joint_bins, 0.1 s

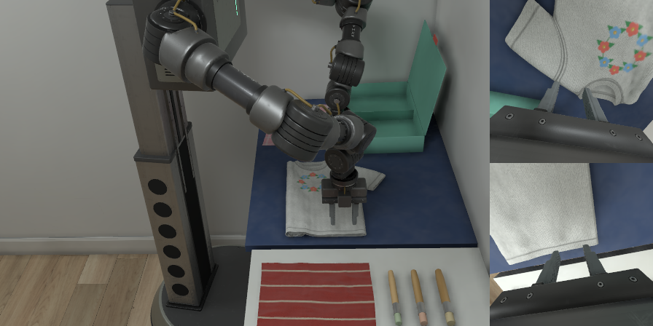R joints 71 29 -110 94 -61 -19 54, 455 -219 53, 0 0 -100, 99 16 0, 44. L joints 76 6 -123 95 -56 -17 98, 408 79 52, 0 -1 -100, -99 -17 0, 45. Torso joints 870. Base. Camera 579 -1413 1093, -25 78 -57, 97 24 -9

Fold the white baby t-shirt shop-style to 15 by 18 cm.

126 127 128 126 130 127 127 102 127 128 128 127 129 127 127 103 128 128 128 128
